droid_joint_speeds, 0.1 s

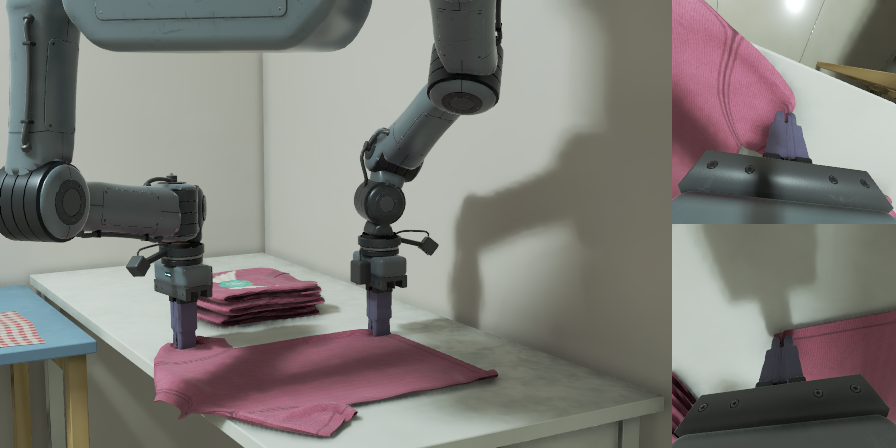R joints 57 -2 -92 38 -63 -19 -13, 507 -25 15, 0 0 -100, -66 -75 0, 3. L joints -16 0 -6 102 25 -86 -51, 331 239 15, 1 0 -100, 52 86 0, 3. Torso joints 549. Base. Camera -1094 -524 437, 93 33 -15, 34 -94 0

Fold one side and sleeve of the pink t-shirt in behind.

[-0.02, 0.39, 0.05, 0.69, 0.17, -0.13, 0.11, 0.96, -0.09, 0.23, -0.25, 0.32, 0.06, -0.18, 0.13, 0.95, 0.001, 0.000, 0.000, 0.00]
